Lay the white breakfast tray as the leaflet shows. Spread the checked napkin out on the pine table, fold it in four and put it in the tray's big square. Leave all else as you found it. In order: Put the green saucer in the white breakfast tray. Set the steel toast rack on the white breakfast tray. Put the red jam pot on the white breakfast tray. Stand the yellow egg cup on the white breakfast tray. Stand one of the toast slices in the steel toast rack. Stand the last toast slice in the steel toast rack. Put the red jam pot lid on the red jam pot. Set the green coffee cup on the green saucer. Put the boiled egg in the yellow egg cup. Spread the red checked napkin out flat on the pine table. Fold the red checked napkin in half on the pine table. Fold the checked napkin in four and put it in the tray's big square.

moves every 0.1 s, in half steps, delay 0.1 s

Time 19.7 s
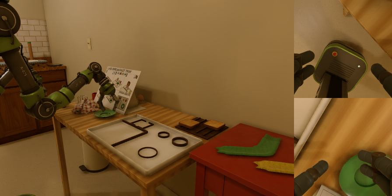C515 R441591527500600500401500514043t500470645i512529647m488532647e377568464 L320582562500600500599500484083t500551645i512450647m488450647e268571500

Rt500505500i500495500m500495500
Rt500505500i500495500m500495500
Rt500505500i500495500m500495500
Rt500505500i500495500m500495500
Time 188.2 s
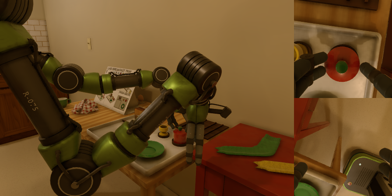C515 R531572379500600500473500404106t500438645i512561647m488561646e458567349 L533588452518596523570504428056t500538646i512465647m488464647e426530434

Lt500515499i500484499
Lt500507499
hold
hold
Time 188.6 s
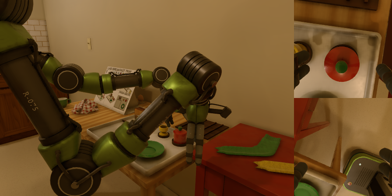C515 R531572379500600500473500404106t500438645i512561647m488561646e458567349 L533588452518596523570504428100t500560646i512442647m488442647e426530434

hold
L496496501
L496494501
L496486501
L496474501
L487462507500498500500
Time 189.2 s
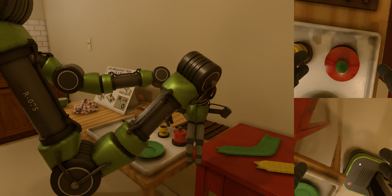C515 R531572379500600500473500404106t500438645i512561647m488561646e458567349 L533588452518596523570504428102t500560646i512441646m488441647e426530434

L475454515500494500500
L453454530498488500500
L430460545498482502500
L406472562496478503500
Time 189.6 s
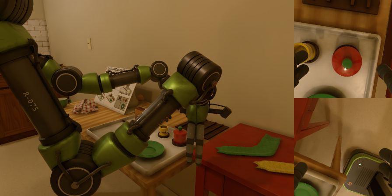C515 R531572379500600500473500404106t500438645i512561647m488561646e458567349 L530581454518596523571504430102t500560646i512441646m488441647e423533435

L390482573496474503500
L381488579495470503500
L378492580495468503500
L376494582495468503500
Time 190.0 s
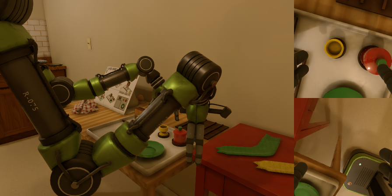C515 R531572379500600500473500404106t500438645i512561647m488561646e458567349 L515578465513596523580503440102t500560646i512441646m488441647e413544438

L376496582496468503500
L376496582496468503500
L376496582496468503500
L376496584495468503500
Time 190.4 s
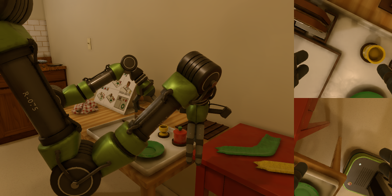C515 R531572379500600500473500404106t500438645i512561647m488561646e458567349 L496577478508597522589503455102t500560646i512441646m488441647e401552441

L376498584495468503500
L376500584494470501500
L374500583494470501500
L376500582496470501500
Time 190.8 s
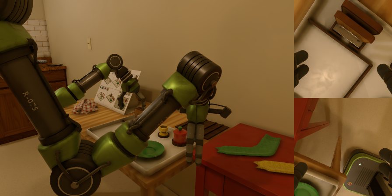C515 R531572379500600500473500404106t500438645i512561647m488561646e458567349 L477577492504598520596502471102t500560646i512441646m488441647e391558444

L376500582496468501500
L376502582496468501500
L376502582494468501500
L376502582494468501500
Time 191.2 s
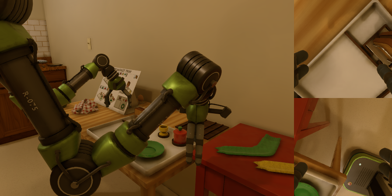C515 R531572379500600500473500404106t500438645i512561647m488561646e458567349 L457577505501598518599502488102t500560646i512441646m488441647e381561447

L376502584496468501500
L376504582496470501500
L376504582496470501500
L376504582496470499500
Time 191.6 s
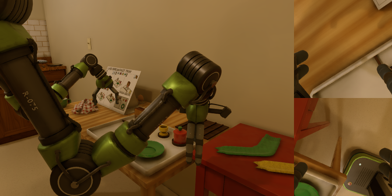C515 R531572379500600500473500404106t500438645i512561647m488561646e458567349 L438578519498599515600502505102t500560646i512441646m488441647e374562450

L376504582496468499500
L376504582496468499500
L376504582496468499500
L376506582496468499500
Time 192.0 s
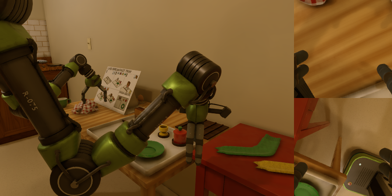C515 R531572379500600500473500404106t500438645i512561647m488561646e458567349 L419579533496599511598501522102t500560646i512441646m488441647e368562454

L376508582496468499500
L376508582496470499500
L376508582498470498500
L376508582498470498500
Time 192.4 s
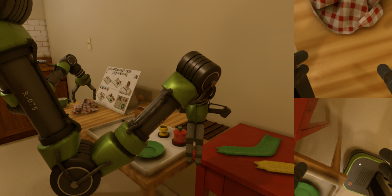C515 R531572379500600500473500404106t500438645i512561647m488561646e458567349 L402580545496600508593501537102t500560646i512441646m488441647e362560461

L376508582497468496500
L376508582497468496500
L376510582497468496500
L378510582497470496500
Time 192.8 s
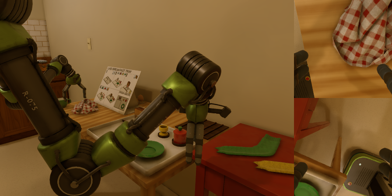C515 R531572379500600500473500404106t500438645i512561647m488561646e458567349 L382581558496600505585501552102t500560646i512441646m488441647e356557468

L378512580497470496500
L378512580497470496500
L376512580498468498500
L381512577500470498500
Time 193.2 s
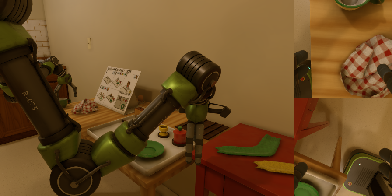C515 R531572379500600500473500404106t500438645i512561647m488561646e458567349 L361584574498600501574500567102t500560646i512441646m488441647e349551478

L392512569500472498500
L412510557500478498500
L435506542500484498500
L458502525500490500500
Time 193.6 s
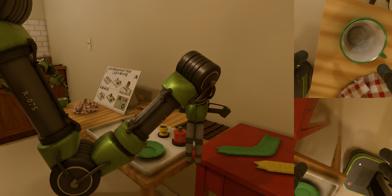C515 R531572379500600500473500404106t500438645i512561647m488561646e458567349 L343586586499600500563501578102t500560646i512441646m488441647e342542487

L478500511502494500500
hold
hold
L500498498
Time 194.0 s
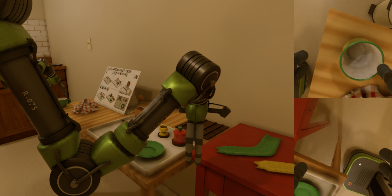C515 R531572379500600500473500404106t500438645i512561647m488561646e458567349 L338587589500600500559500581102t500560646i512441646m488441647e339538490

hold
L502498500t500497500i500503500m500503500
L507500507m500502500
L515502515500502500500m500502500
L524508526500504500500t500497500i500503500m500502500
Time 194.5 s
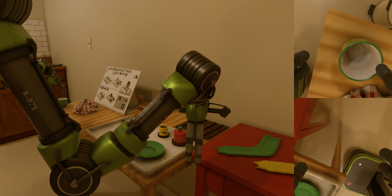C515 R531572379500600500473500404106t500438645i512561647m488561646e458567349 L338587590500600500559500581097t500558645i512444646m488443647e339538490

L529516533500506500500t500499500i500501500m500501500
L526530527
L516542517i500499500
L507544507
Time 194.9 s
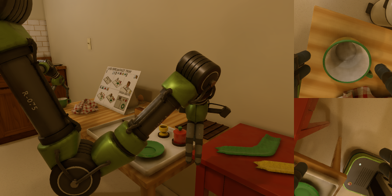C515 R531572379500600500473500404106t500438645i512561647m488561646e458567349 L342590595500600500561500579095t500556645i512445646m488444647e341533495

L502538500
L502524498
hold
hold
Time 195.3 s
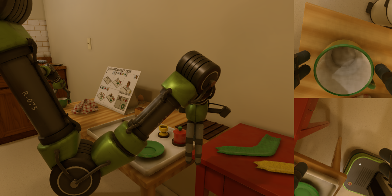C515 R531572379500600500473500404106t500438645i512561647m488561646e458567349 L343597596500600500561500579095t500557645i512444646m488444647e341530496

hold
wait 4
L501496496
hold
hold
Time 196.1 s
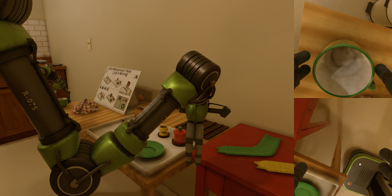C515 R531572379500600500473500404106t500438645i512561647m488561646e458567349 L343597596500600500561500579095t500557645i512444646m488444647e341531496

L502498498
hold
hold
L500496498t500496500i500505500m500504500
L498496498500502500500t500495500i500506500
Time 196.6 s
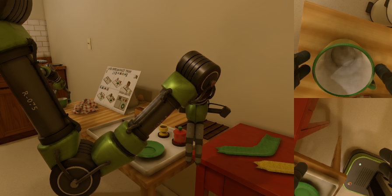C515 R531572379500600500473500404106t500438645i512561647m488561646e458567349 L344597595500600500561500579095t500557645i512444646m488444647e341531496

Lt500495500i500506500m500505500
Lt500495500i500506500m500505500
Lt500495500i500506500m500505500
Lt500495500i500506500m500505500
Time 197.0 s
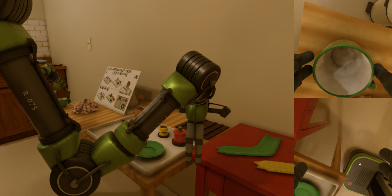C515 R531572379500600500473500404106t500438645i512561647m488561646e458567349 L343597596500600500562500579084t500551645i512451646m488449647e341530496

Lt500495500i500506500m500505500
Lt500495500i500505500m500505500
Lt500495500i500505500m500505500
Lt500501500i500505500m500505500
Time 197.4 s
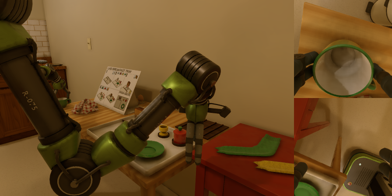C515 R531572379500600500473500404106t500438645i512561647m488561646e458567349 L343597596500600500562500579072t500546645i512458646m488455647e341530496

Lt500501500i500501500m500505500
Lm500505500
L501490496t500499500m500501500
L501482496t500494500i500504500m500502500
L507470486500502500500t500489499i500507499m500506499
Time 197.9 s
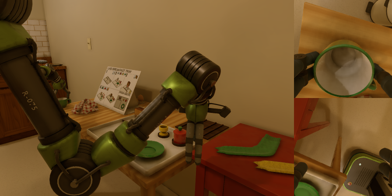C515 R531572379500600500473500404106t500438645i512561647m488561646e458567349 L343597596500600500562500579070t500547645i512459646m488459647e341530496

L516458476500504500500t500487499i500509499m500508499
L531448453500508500500i500509499m500509499
L544442434500512500500t500488499i500511499m500510499
L559442410500516500500
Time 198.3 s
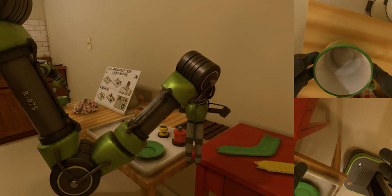C515 R531572379500600500473499404106t500438645i512561647m488561646e458567349 L345592593500600500563500578068t500544645i512459646m488459647e342535493

L567444397500518500500
L575450387500520500500
L578454384500522500500
L580458384498522500500
